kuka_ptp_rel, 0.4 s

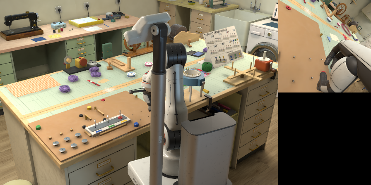R joints 9 6 129 -75 18 68, 584 -134 62, 1 -17 -99, 93 -35 7, 14, tips 24 42 155, 24 92 157, 9 62 105, -14 57 93, -31 55 84. Torso joints 516. Base. Camera -973 645 1042, 81 -37 -45, -41 -91 0

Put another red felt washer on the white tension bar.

PTP_REL {A1 0.47, A2 4.01, A3 -0.80, A4 -11.95, A5 4.00, A6 11.77}
GRIP(14.3)
